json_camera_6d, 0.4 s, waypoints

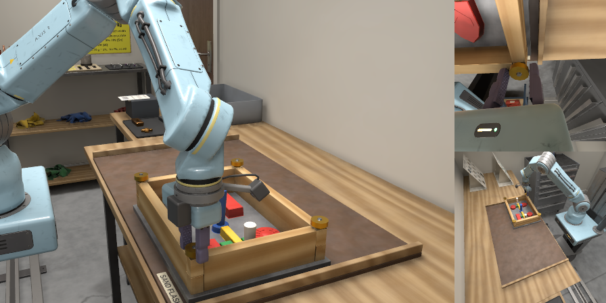R -39 147 653, 0 95 32, 56 27 -78, 36. Base. Camera 445, 1 -95 -32
{"arm": {"position": [-0.039, 0.147, 0.653], "rotation": [0.825, -0.178, 0.536, 0.564, 0.269, -0.781], "gripper": 0.036}, "base": [0.000, 0.000, 0.000]}

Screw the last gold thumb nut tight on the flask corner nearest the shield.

{"arm": {"position": [-0.032, 0.143, 0.666], "rotation": [0.045, -0.321, 0.946, 0.999, 0.021, -0.040], "gripper": 0.036}, "base": [0.000, 0.000, 0.000]}
